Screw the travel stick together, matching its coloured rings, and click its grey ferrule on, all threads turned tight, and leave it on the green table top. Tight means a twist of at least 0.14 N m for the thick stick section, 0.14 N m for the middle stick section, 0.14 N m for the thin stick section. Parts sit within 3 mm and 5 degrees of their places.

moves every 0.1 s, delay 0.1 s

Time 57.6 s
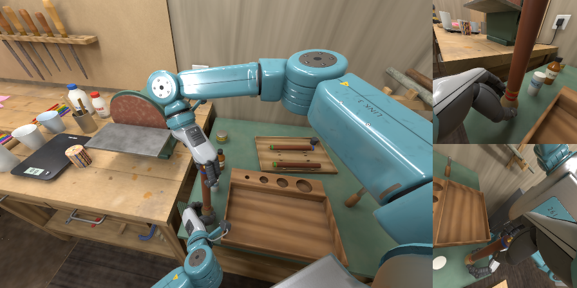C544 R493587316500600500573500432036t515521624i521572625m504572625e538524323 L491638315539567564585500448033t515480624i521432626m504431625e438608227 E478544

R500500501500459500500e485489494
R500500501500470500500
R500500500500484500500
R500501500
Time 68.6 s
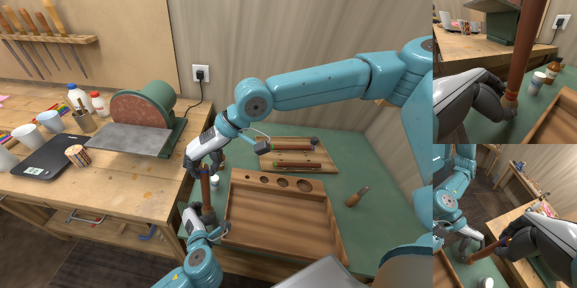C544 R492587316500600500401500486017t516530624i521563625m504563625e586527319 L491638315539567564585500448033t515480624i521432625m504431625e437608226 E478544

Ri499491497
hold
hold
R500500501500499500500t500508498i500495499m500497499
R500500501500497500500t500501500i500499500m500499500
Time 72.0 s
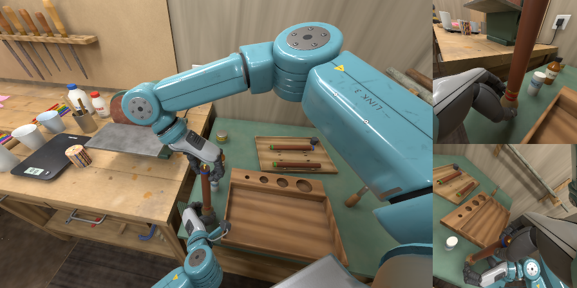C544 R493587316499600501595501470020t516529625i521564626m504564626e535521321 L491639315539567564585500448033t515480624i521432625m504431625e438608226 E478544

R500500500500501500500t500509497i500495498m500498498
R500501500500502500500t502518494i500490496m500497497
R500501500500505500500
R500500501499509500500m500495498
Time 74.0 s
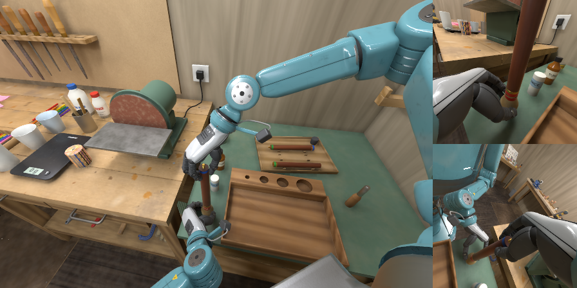C544 R492587316501600500404501473017t516530624i521562625m504563625e578507316 L491638315539567564585500448033t515480624i521432625m504431625e437608226 E478544

R498500501500516500500
hold
hold
hold
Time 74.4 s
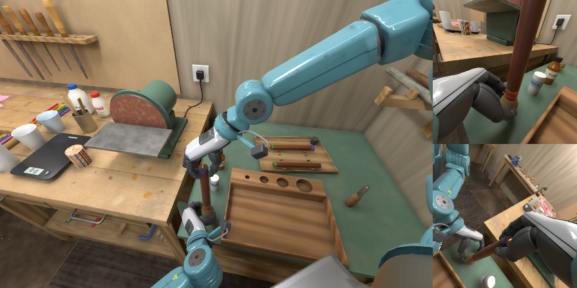C544 R492587316501600500400501493017t516530624i521562625m504563625e577502314 L491638315539567564585500448033t515480624i521432625m504431625e437608226 E478544

R500500500500499500500t501511497i500493498m500497499
R500500500500497500500t499500500i500499500m500499500e507510503
R500500500500495500500t500499500i500501500m500501500e509519506
R500500501500491500500t500499500i500502500m500502500e509522507
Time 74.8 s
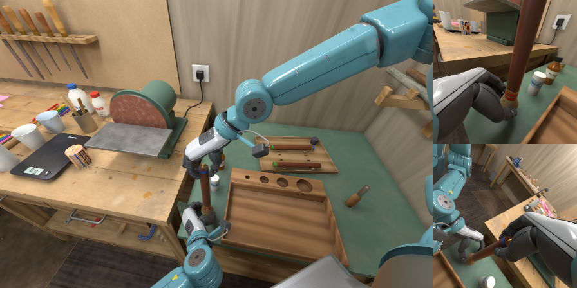C544 R492587316501600500401501489020t515528625i521563625m504563625e579506316 L491638315539567564585500448033t515480624i521432625m504431625e437608226 E478544

R500500501500483500500t500499500i500502500m500503500
R500500500499473501500t500498500i500503500m500503500
R501501500499460500500t500493499i500507500m500507500e490533513
R501501500500449500500t499492499
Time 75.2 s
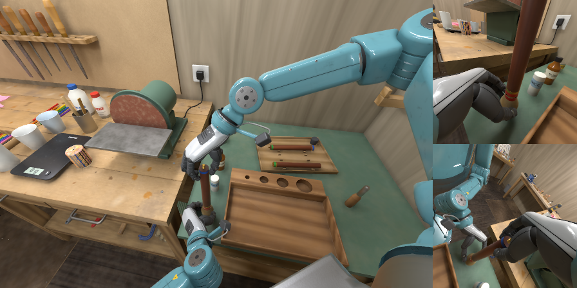C544 R492587316501600500412501453028t516525625i521568625m504568625e579519320 L491638315539567564585500448033t515480624i521432625m504431625e437608226 E478544

R500500500500444501500t499495500e463521514
R500500500500444501500t500499500
R500500500500444500500t500501500e451509508
R501500500500444499500
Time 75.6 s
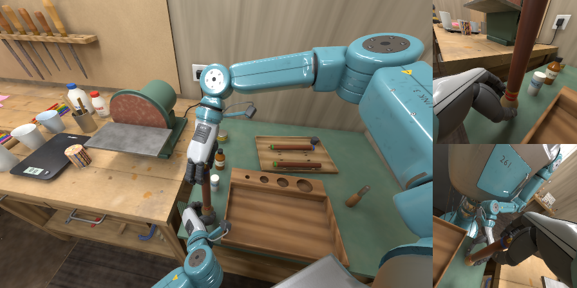C544 R493587316499600500465499406036t515520624i521572625m504572625e568525324 L491638315539567564585500448033t515480624i521432625m504431625e438608226 E478544

R501500501500444499500e451500500
R501501502501446500500e455492496
R500501502501455500500
R500500501501468499500
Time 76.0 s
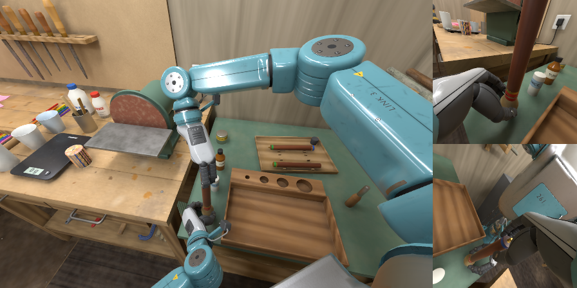C544 R493587316499600499542499409036t515521624i521572625m504572625e548526325 L491639315539567564585500448033t515480624i521432625m504431625e438609226 E478544

R501501501501483499500
R500500501501494500500
R500500500
hold
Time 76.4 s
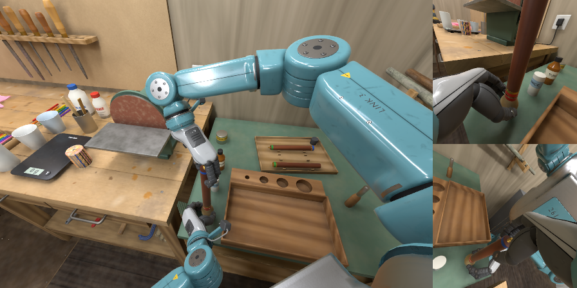C544 R493587316500600499561499421036t515521624i521572625m504572625e541526324 L491639315539567564585500448033t515480624i521432625m504431625e438608226 E478544

hold
R501501501501501500500t500502500i500497500m500497500
R502501500501501501500t500505500i500495500m500495500
R502500500501501501500i500495500
Rt500504500i500495500m500495500
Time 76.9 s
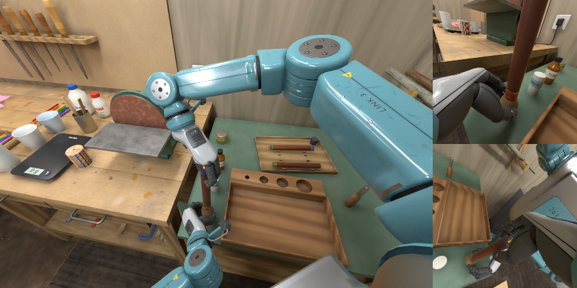C544 R493588316500600500560501420031t515523624i521569625m504569625e542525324 L491639315539567564585500448033t515480624i521432625m504431625e438608226 E478544

R500500501500501500500t500504500i500495500m500495500
R500501501500502500500i500495500m500495500
Rt500504500i500494500m500495500
R500500500500501500500t500499500i500499500m500498500
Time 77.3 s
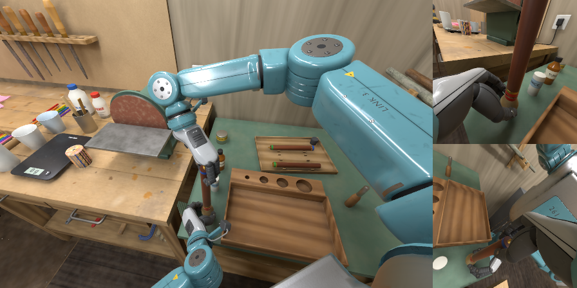C544 R493588316499600501559501419021t515527624i521563626m504563625e543525324 L491639315539567564585500448033t515480624i521432625m504431625e438608226 E478544

R499500500500504500500t500507498i500495498m501498499
R499500500500509500500t501516496i499491497m501496498e503499501
R500501500500519500500t502522493i499487495m500494497
R500500500499530500500e521498502
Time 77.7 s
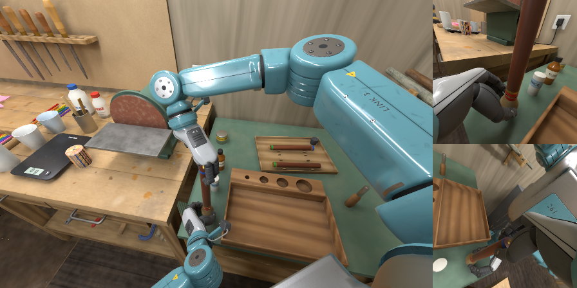C544 R493587316499600501553501415018t515528624i521561625m504562625e544525324 L491638315539567564585500448033t515480624i521432625m504431625e438608226 E478544

R500500500499541500500i499486495m500492497
R499500500500550500500t503520494e539497501
R499500500500554500500
R499500501499554501500e548493495
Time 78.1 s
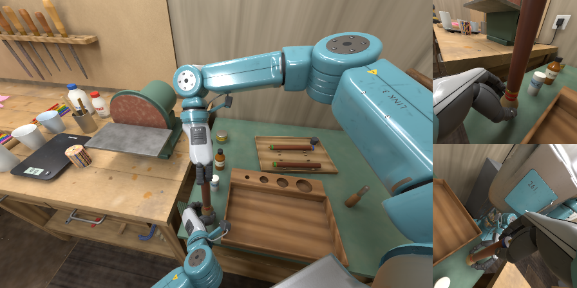C544 R493587316500600501499501400017t515529624i521561625m504562625e556524325 L491639315539567564585500448033t515480624i521432625m504431625e437608226 E478544

R500500501499554501500
R499500500500554500500
R499500501500553500500e532481487
R498500501499551501500e522470485
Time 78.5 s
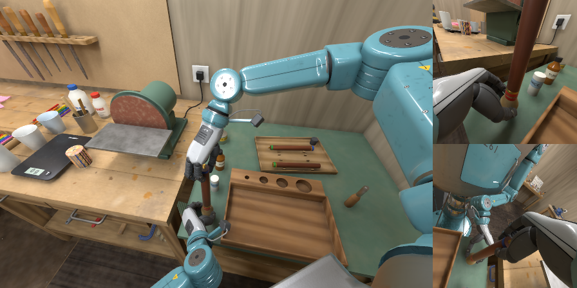C544 R493588316501600501421501438017t515529624i521561625m504562625e577519321 L491639316539567564585500448033t515480624i521432625m504431625e437609227 E478544

R499500501499543501500
R499500501500533501500e502472489 Lt501471492
R499500500500519501500
R499500500499508500500
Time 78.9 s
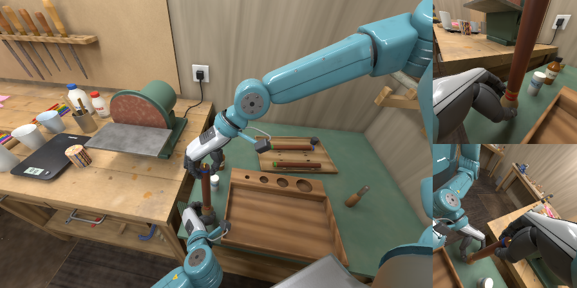C544 R492587316500600500401500490017t515529624i521561625m504561625e580507316 L491638315539567564585500448033t515480624i521432625m504431625e437608226 E478544

hold
R499500501500500500500
Rt503518495i499489497m501494498
R500500501500499500500t501508498i500495499m500497499e503508502
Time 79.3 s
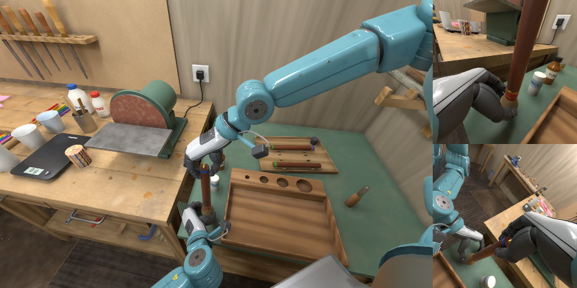C544 R492587316500600500400500493017t515529624i521561625m504562625e580506316 L491638315539567564585500448033t515480624i521432625m504431625e438608226 E478544

R500500501500497500500t500499500i500500499m499500500e505511503
R500500501500495500500i500501500m500501500e506512503
R500501500500493500500t500499500i500502500m500502500e504515504
R500501500500485500500t500498500i500502500m500503500
